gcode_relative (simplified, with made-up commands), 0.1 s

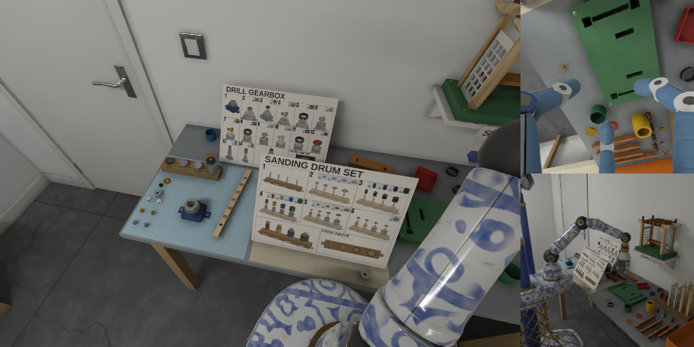R 486 -333 225, -1 0 -100, 66 -76 -1, 67, tips 0 -42 146, 36 21 146, -36 20 146. Base. Camera 15 167 780, 61 13 -78, 20 -98 0

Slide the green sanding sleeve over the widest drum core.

G91 G1 X-9.8 Y-18.6 Z-11.7 A-0.1 B0.0 C-1.9 S66.7
